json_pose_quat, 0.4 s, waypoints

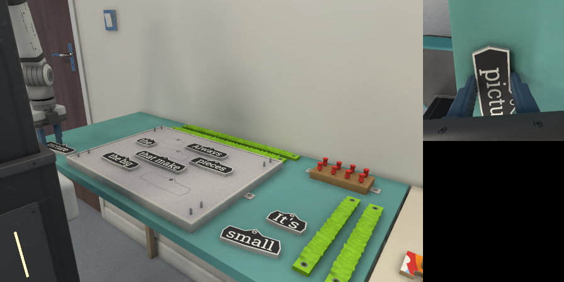R 322 -243 813, 0 0 -100, 17 -98 0, 40. Base. Camera -698 75 1183, 64 -68 -36, -73 -69 0
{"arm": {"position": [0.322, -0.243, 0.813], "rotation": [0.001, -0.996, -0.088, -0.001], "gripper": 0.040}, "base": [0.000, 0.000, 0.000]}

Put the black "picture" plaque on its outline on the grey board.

{"arm": {"position": [0.304, -0.250, 0.847], "rotation": [0.001, -0.996, -0.086, -0.002], "gripper": 0.034}, "base": [0.000, 0.000, -0.001]}
